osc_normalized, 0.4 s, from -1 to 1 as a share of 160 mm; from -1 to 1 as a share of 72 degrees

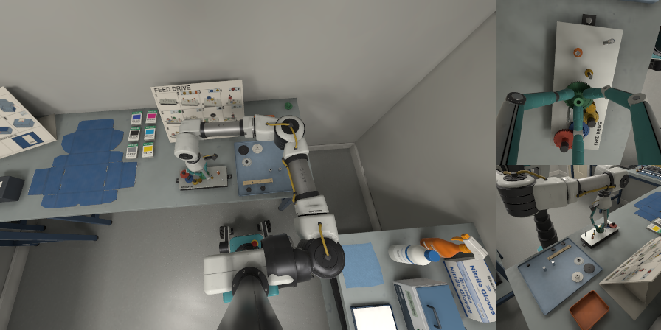R 441 166 868, 0 0 -100, -90 43 0, 16, tips 0 -14 199, 13 8 198, -13 7 199. Base. Camera 107 -10 1790, 36 -4 -93, -12 -99 0

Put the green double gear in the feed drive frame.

[0.006, -0.001, -0.056, 0.000, 0.000, 0.000, 0.98, 0.000, 0.000, 0.000, 0.000, 0.000, 0.000, 0.000, 0.000, 0.000, 0.000, 0.000, 0.000]
